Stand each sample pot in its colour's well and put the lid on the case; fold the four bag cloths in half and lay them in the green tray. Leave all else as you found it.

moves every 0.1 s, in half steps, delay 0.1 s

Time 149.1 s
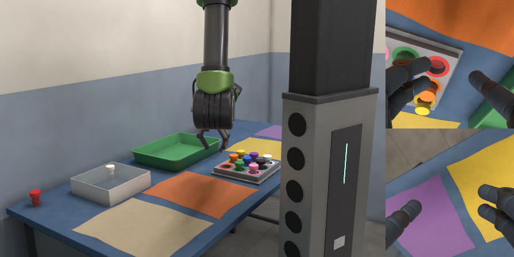C515 R635579669499600500415499447060t500461645i512538646m488538646e613553580 L512603584507598520406501533040t500529646i512472647m488472647e515547481

L385500481500464503500
L384500482500464503500
L384500482500464503500
L384498482500462500500
L384498482500462500500
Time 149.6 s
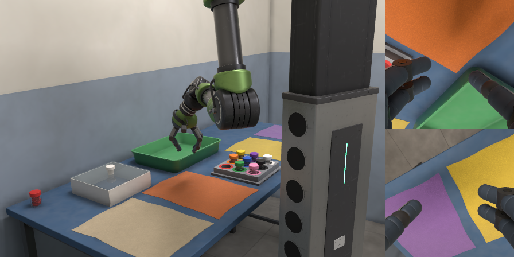C515 R635579669499600500415499447060t500461645i512538646m488538646e613553580 L487603580502598521400501506040t500529646i512472647m488472647e528548485

L384498482500464503500
L385500481500466503500
L384500479500468503500
L386500472498472501500
L386500465498478501500
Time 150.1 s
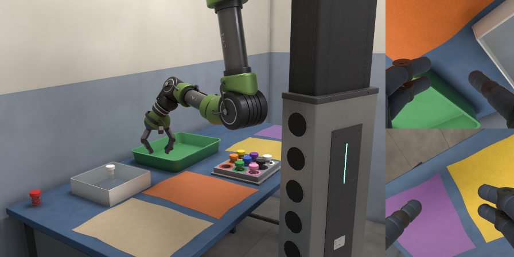C515 R635579669499600500415499447060t500461645i512538646m488538646e613553580 L462602575497598521402501481040t500529646i512472647m488472647e532551498

L389502460500482503500
L390502457500484503500
L391502456500486503500
L391502456498486501500
L391502456498486501500
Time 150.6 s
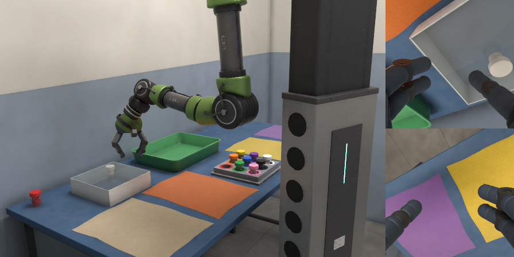C515 R635579669499600500415499447060t500461645i512538646m488538646e613553580 L437602566494598520405501469040t500529646i512472647m488472647e527553509

L391500456498486501500
L391500456498486501500
L391500456500486503500
L391502456500486503500
L390502454498486501500
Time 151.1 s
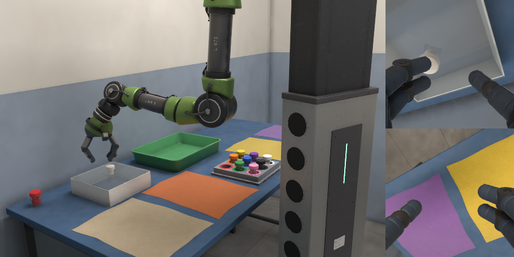C515 R635579669499600500415499447060t500461645i512538646m488538646e613553580 L416602558492598520408501460040t500529646i512472647m488472647e516554517

L393500455500486500500
L393500455500486500500
L393500455500486503500
L393500455498486501500
L394502456498486501500
